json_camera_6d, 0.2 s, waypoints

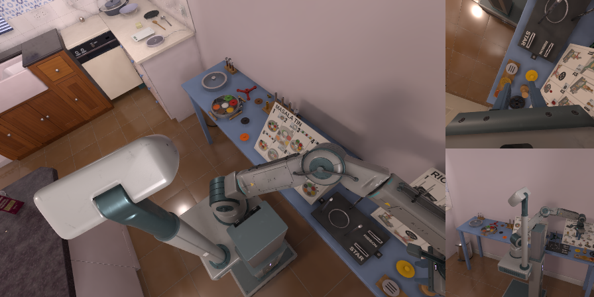R 567 356 579, 18 54 82, 42 -80 43, 34. Base. Camera 993, -18 -55 -82
{"arm": {"position": [0.567, 0.356, 0.579], "rotation": [-0.888, -0.272, 0.372, 0.424, -0.798, 0.428], "gripper": 0.034}, "base": [0.000, 0.000, 0.000]}

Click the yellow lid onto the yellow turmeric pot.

{"arm": {"position": [0.567, 0.355, 0.579], "rotation": [-0.887, -0.271, 0.373, 0.424, -0.798, 0.429], "gripper": 0.034}, "base": [-0.017, 0.000, 0.000]}
